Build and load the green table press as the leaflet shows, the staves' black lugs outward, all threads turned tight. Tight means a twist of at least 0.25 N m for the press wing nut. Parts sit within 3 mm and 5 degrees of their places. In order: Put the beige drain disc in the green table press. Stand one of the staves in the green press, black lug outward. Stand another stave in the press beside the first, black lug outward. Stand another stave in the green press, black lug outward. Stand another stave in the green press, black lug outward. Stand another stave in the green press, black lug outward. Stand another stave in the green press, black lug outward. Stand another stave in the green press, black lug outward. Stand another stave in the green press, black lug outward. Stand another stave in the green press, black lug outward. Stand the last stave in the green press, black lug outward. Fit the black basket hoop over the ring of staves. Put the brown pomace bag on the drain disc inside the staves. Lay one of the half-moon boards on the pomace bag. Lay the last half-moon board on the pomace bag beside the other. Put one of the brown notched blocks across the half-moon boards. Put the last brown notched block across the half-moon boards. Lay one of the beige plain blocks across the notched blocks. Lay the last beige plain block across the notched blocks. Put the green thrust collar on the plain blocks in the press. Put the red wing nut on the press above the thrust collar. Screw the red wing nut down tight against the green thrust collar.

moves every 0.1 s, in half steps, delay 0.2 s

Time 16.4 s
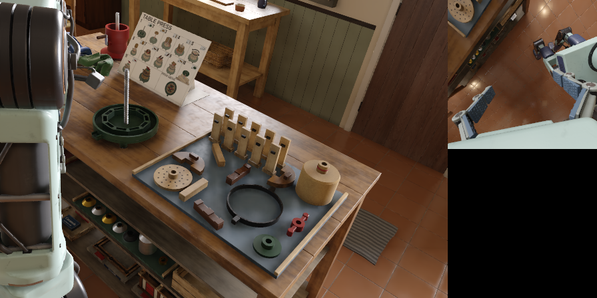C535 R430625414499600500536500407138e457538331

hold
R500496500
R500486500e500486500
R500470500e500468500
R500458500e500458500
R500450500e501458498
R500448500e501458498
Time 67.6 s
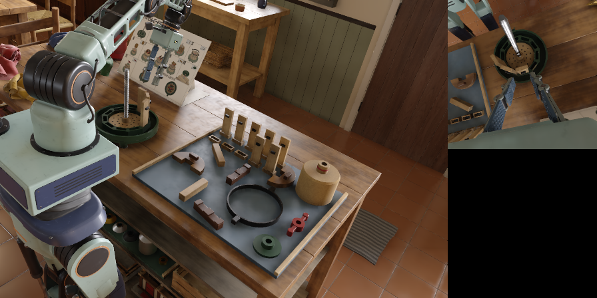C535 R457658581472592471428500570044e454570520

R573502452501568498500e540430446
R574500455501568498500e532440449
R573502456501568498500
R574504453501570498500
R574502453499570497500
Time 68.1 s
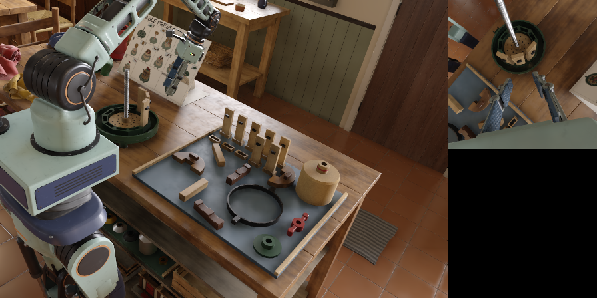C535 R475658570462592493480500598054e465553507

R574502455499568497500
R571502455499566497500
R574502455499568497500
R574502455499568497500e502474468
R574504453497568497500
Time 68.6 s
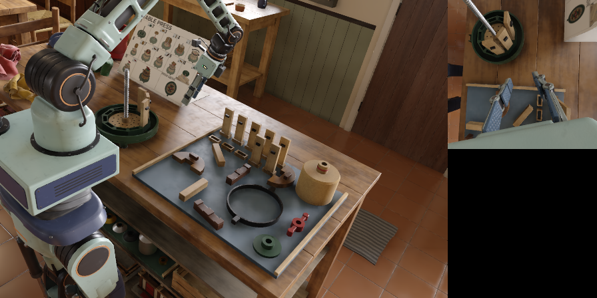C535 R496659557467593516544500590054e472542493

R574504455496568498500
R575502455498568499500
R577502452498568499500
R574502455496568498500
R576504454496570498500
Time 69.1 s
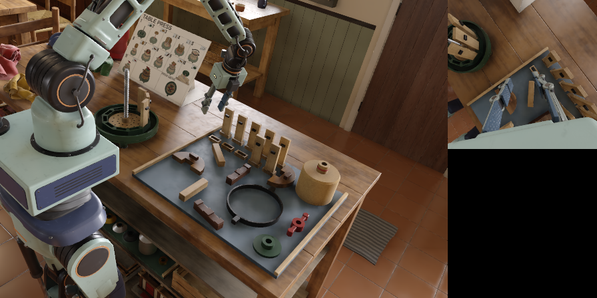C535 R516660544484594531589500545054e473536485

R576504454496570498500
R574504453496568498500e494500508
R574504455496568498500e493506516
R574504455497568501500e495510520
R572502454497566501500
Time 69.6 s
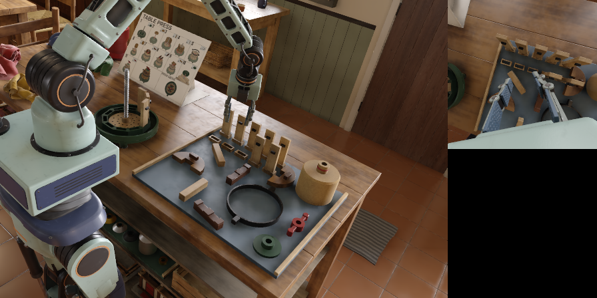C535 R537661531506595532598500481054e473534483

R560502461498554499500
R540502474498538499500
R522500486498522499500
R506500496
hold
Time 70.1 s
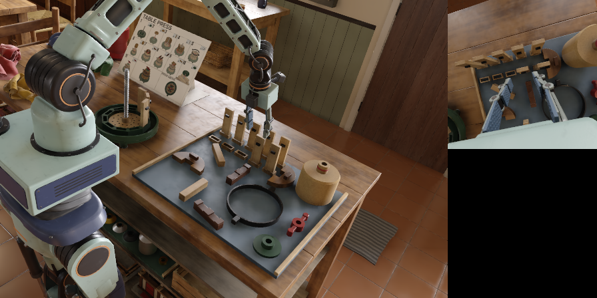C535 R553661522519595524577500436054e473538488

hold
hold
R507526508
R512552517500498500500
R514556517
R511540514
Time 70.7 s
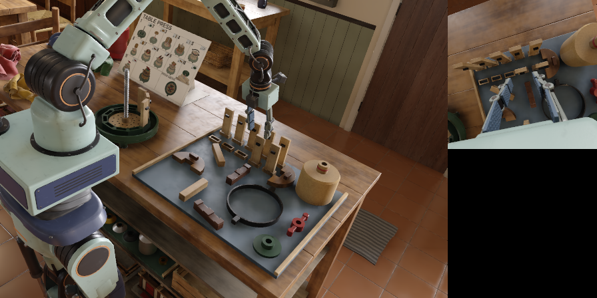C535 R553663522520595524577500436054e474540489

R505522504
hold
hold
R500498500501500498460
R500498500500500500460
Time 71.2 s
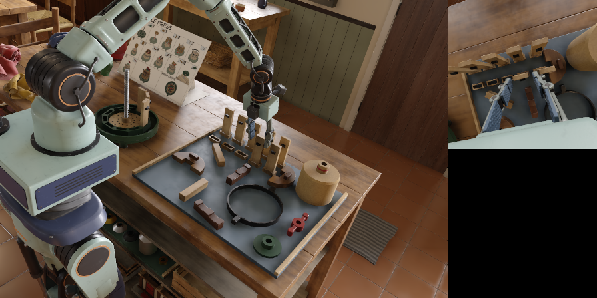C535 R555673525519595523578500437054e479546491

R500500500500500500460
R500500500500500500460
hold
hold
hold
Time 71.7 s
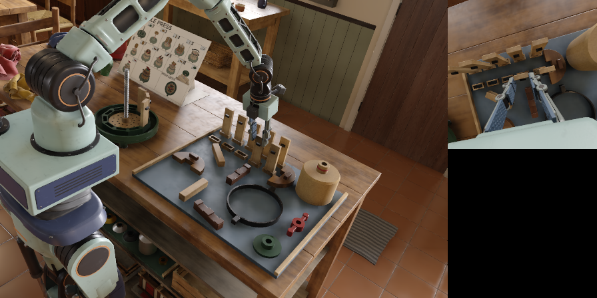C535 R555672525520595524578500437035e479546491

hold
R500472500
R499440502500506500500
R491408500500524500500e438458511
R475396502500544500500
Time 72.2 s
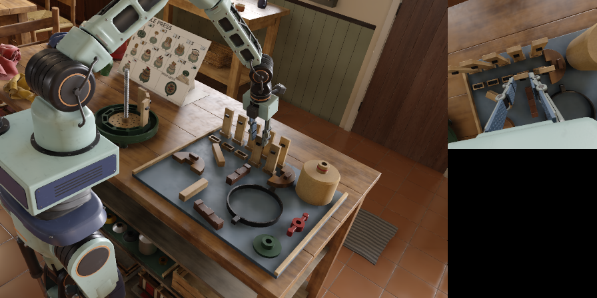C535 R556668525520595524577500436035e476543491

R439406509500560500500
R406432514497564501500
R386458529497564501500
R379478544497562501500e358510551
R384488557497560501500e361534558
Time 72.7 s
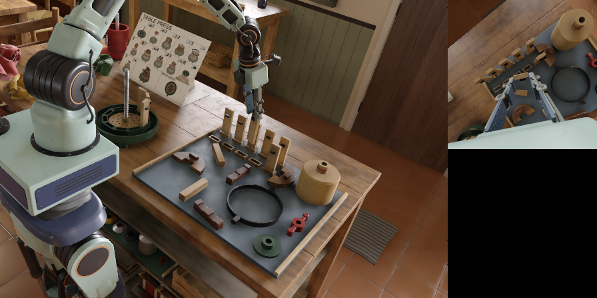C535 R543647527528595515546501411035e453532495

R390492568497558501500e374552554
R394494579498558499500
R397494585498558499500
R399494590498558499500
R403496592498558499500
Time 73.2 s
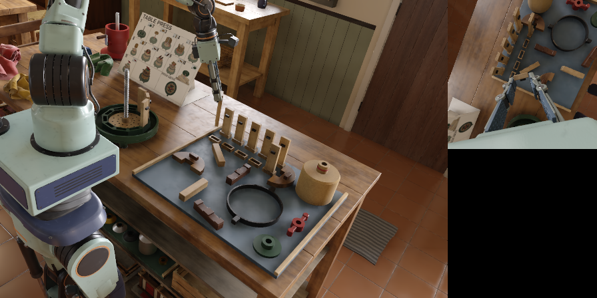C535 R513642542531595498493500400035e418541508

R404498595500558500500
R404496595500558500500e492572536
R403496596500558500500e512572536
R402498594502558501500e534566536
R406502585502556501500
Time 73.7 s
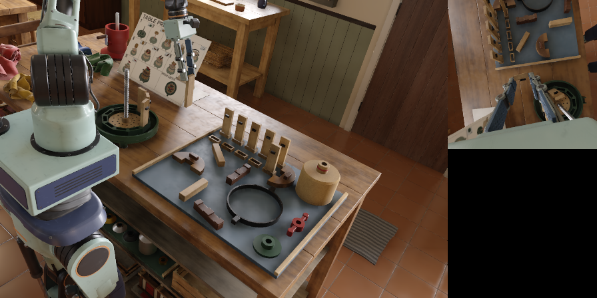C535 R486640567526595481442500418035e406560518

R409504573502554501500
R405512558501558503500
R395524542501566503500
R398536515501564503500
R415546483501554503500
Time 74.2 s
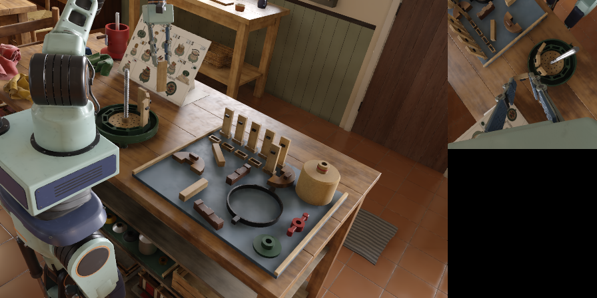C535 R459641588514594470409500458035e419577526

R427552467501546503500
R455558473500530500500
R480558486500514500500e466518498
R495538496e488520503
R499514497
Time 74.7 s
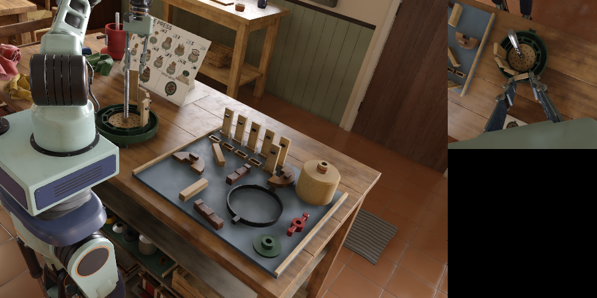C535 R438654585498595468400500504035e410579525

hold
hold
R502502501497498501500
R503506499
R501510498497498501500
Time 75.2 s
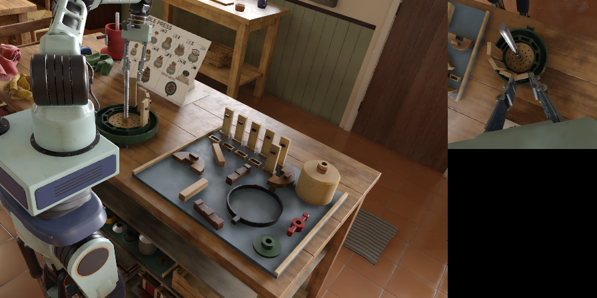C535 R438659584498595468400500506035e408581525

R498510499
R500512500
R502514501
R500510500
hold
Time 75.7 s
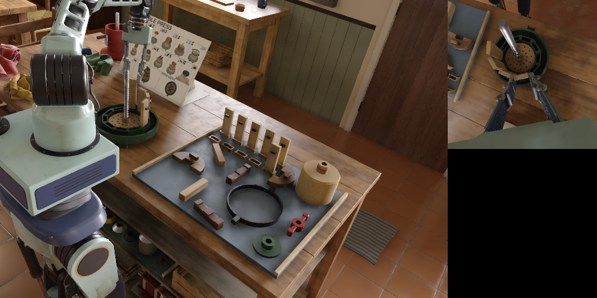C535 R438661584498594466400499504035e409583526

hold
hold
R500508500
R500518500
R500524500
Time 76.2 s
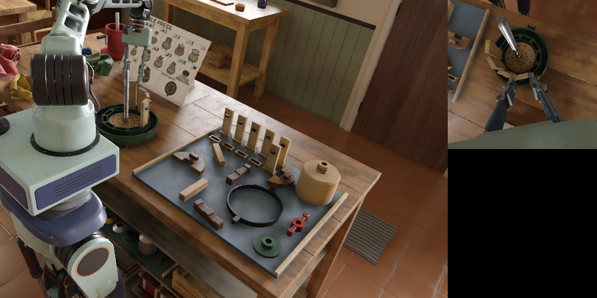C535 R438663584498594466400499504035e409584526

R500520500
R500512500
hold
hold
R500500500502500501510
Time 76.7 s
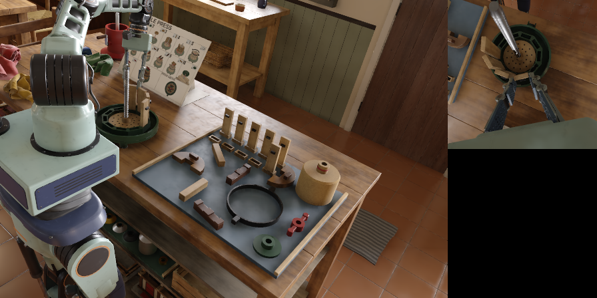C535 R438667583497594466400499505035e410586526

R500500500502500501506
R500500500500500500500
hold
R500490504
R501468512
R501454516
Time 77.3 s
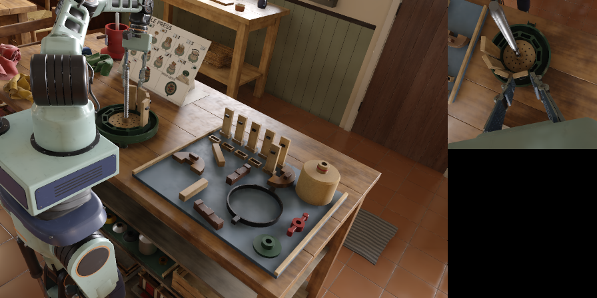C535 R438667584497594466400499505041e409586526

R503452517
R502464514
R501482507
hold
hold
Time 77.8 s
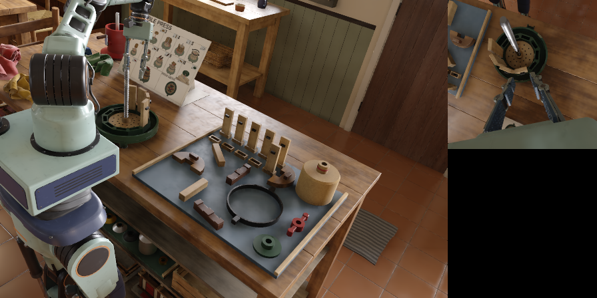C535 R438657587498594466400499504041e416584527

R500500500
R515500491500492500513
R543498473500476500500
R572496454500458500500e455472488
R597496437500444500500e449468486
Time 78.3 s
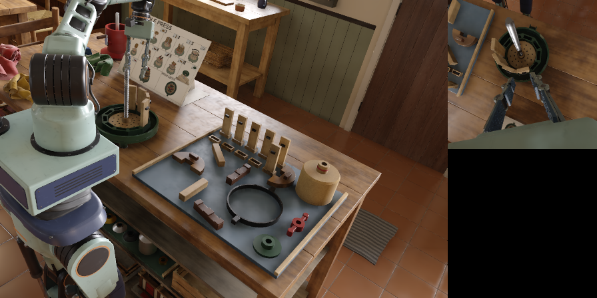C535 R441657586499594466400499500044e415583527

R612496428498436499500e454464481
R617496428499434497500e464464483
R617498428499432497500
R617498428499432497500
R616498430499432497500
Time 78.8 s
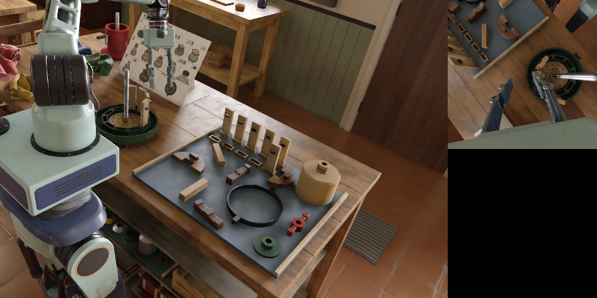C535 R469656569516594471415499448054e404574522

R616500430499434497500
R616502430499432497500e527446484
R616504430499432497500
R616506430502432496500
R618508431502432496500
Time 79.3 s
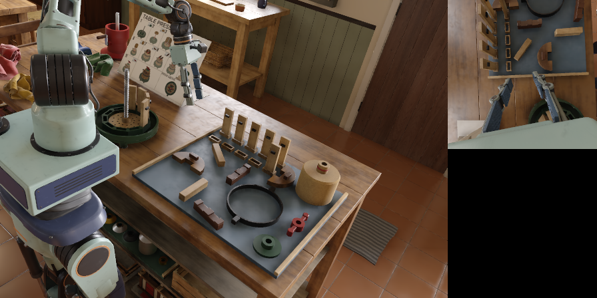C535 R500656550531594486461499408054e407560518

R615508432501434498500
R609510435501438498500
R604508440503440499500e644444430
R602508441503442499500e641460422
R596508443502444496500e636474415
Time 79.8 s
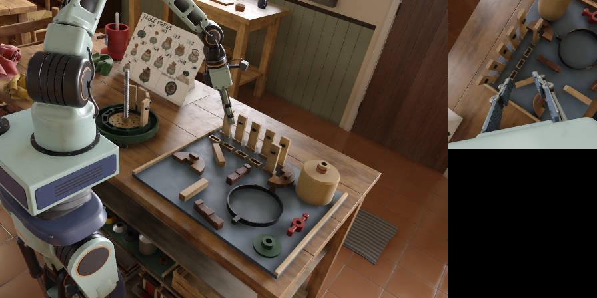C535 R530659532535593507520500402054e435540507

R598506444502442496500e633486407
R596506443503444499500e624502407
R588506448503450499500e605516420
R574506455503458499500
R546504472503472499500
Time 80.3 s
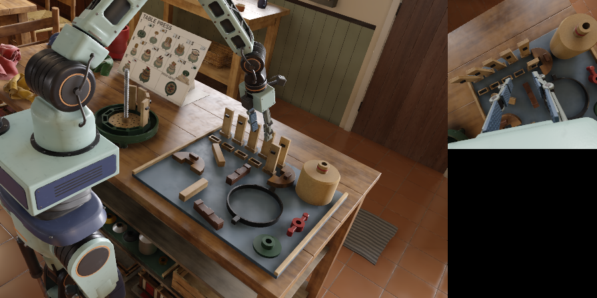C535 R556661516528593524566500425054e471535486

hold
R503500499
hold
hold
R504516506
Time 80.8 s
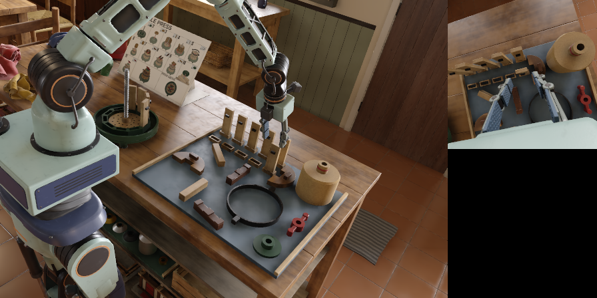C535 R564662512524593529577500437054e483538476

R509540513
R514554517
R513546515498502499500
R507528508
R503512503
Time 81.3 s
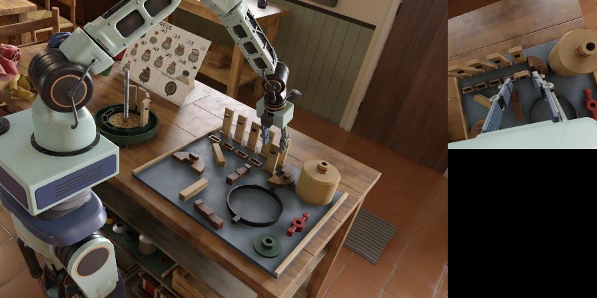C535 R567670514523593529577500437054e487543478

hold
R500498500500500500460
R500498500500500500460
R500500500500500500460
R500500500500500500460
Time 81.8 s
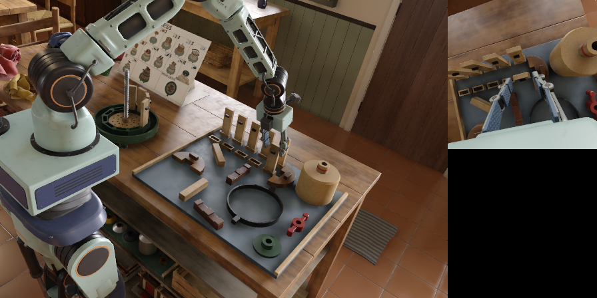C535 R567673515524593528577500436050e489546480

R500500500500500500464
hold
hold
hold
R497472501
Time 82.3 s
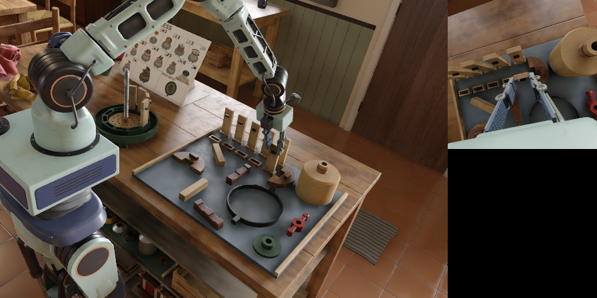C535 R567673515524593528577500436035e489546479

R488442503500502500500
R448434509500516500500
R407442517500528500500
R382450523500536500500
R373452523499538502500e365446540
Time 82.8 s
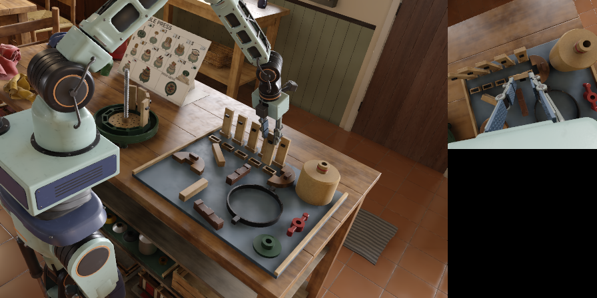C535 R560662516526593527572500430035e481539480

R370454524499540502500e362454533
R373454523499540502500e367460516
R381458520497538501500e374470506
R384460522497538501500e380478498
R384460522497538501500e386484490
